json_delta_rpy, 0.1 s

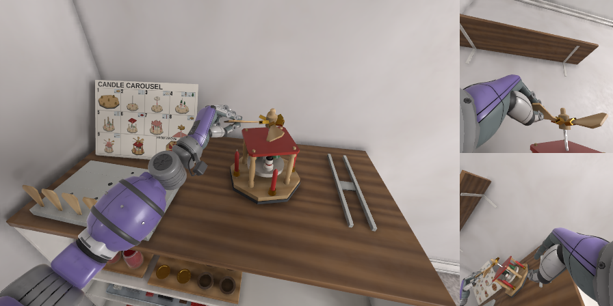R 437 -456 1020, 32 93 -18, 95 -33 1, 15, tips 15 26 125, 15 68 126, 7 43 74, -10 41 66. L 674 75 1057, 67 -70 -26, -52 -19 -83, 0, tips 15 -36 125, 24 -51 126, 7 -52 126, -10 -42 57. Base. Head 9 36. Camera 177 14 1315, 80 12 -59, 15 -99 0

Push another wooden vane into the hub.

{"left": {"position": {"x": -2.2, "y": -0.5, "z": -0.4}, "rotation": {"roll": -0.3, "pitch": -0.5, "yaw": 1.0}}}
